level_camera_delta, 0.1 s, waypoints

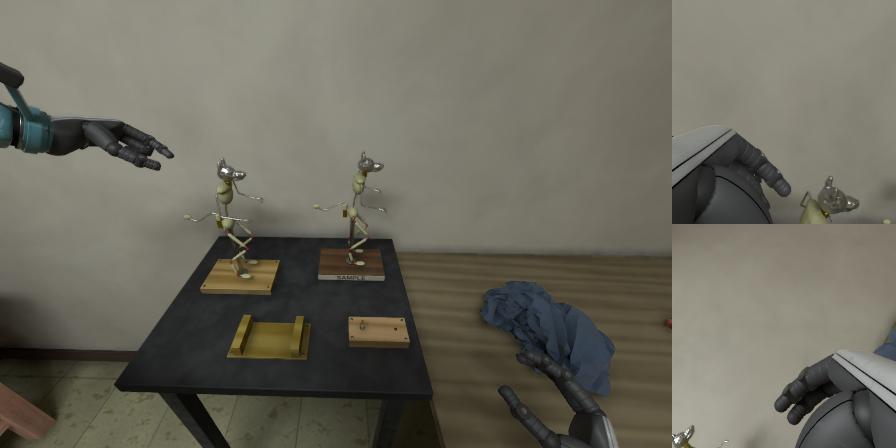R 254 363 174, -63 -25 74, 77 -8 63, 54, tips 15 13 125, 22 82 126, 4 82 126. L -327 152 456, 80 58 14, 17 1 -99, 28, tips 16 -17 125, 16 -77 126, 6 -44 74. Base. Head 18 33. Camera 1389, 0 54 84, 100 0 0

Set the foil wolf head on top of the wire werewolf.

done
